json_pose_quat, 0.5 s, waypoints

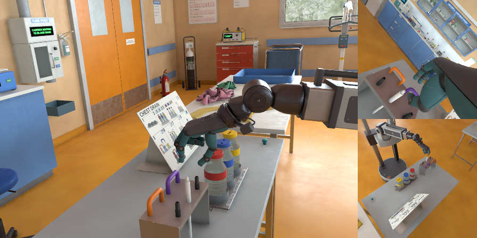R 647 313 1031, 28 6 -96, 84 47 28, 34, tips 15 23 121, 23 73 123, 6 72 123, -9 31 78, -18 32 70. Base. Camera 228 927 1374, 57 -77 -30, -82 -58 -6
{"arm": {"position": [0.647, 0.313, 1.031], "rotation": [0.108, 0.503, 0.852, 0.100], "gripper": 0.034, "thumb": [0.015, 0.023, 0.121], "index": [0.023, 0.073, 0.123], "middle": [0.006, 0.072, 0.123], "ring": [-0.009, 0.031, 0.078], "little": [-0.018, 0.032, 0.070]}, "base": [0.000, 0.000, 0.000]}

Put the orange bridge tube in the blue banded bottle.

{"arm": {"position": [0.700, 0.391, 0.991], "rotation": [0.110, 0.607, 0.775, 0.138], "gripper": 0.036, "thumb": [0.015, 0.022, 0.122], "ring": [-0.009, 0.032, 0.078], "little": [-0.017, 0.032, 0.070]}}
